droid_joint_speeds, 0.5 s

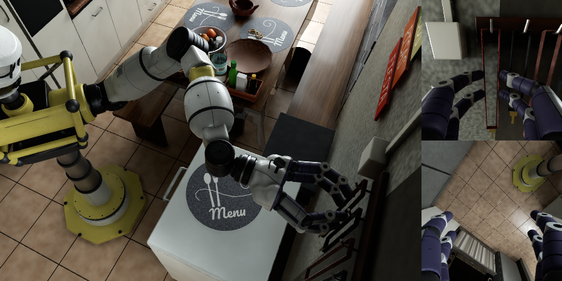R joints 30 132 -5 113 -44 100 104, 335 -647 1188, 0 0 -100, 0 100 0, 202, tips 29 -117 235, 29 116 235, -29 116 235, -29 -116 235. L joints -24 137 21 80 -136 55 1, 912 896 1431, 69 72 -3, 72 -69 -1, 38, tips 29 31 234, 29 -33 234, -29 -31 234, -29 33 234. Torso joints 483. Camera 1101 508 2240, -51 15 -84, 31 95 -3

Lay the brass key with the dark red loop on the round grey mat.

[0.00, 0.00, 0.00, 0.00, 0.00, 0.00, 0.00, 0.00, 0.000, 0.000, 0.000, 0.000, 0.000, 0.000, 0.000, 0.000, 0.000, 0.000, 0.000, 0.000, 0.06, -0.05, 0.16, 0.06, 0.03, 0.14, -0.18, 0.88, 0.000, 0.000, 0.000, 0.000, 0.000, 0.000, 0.000, 0.000, 0.000, 0.000, 0.000, 0.000, 0.000]
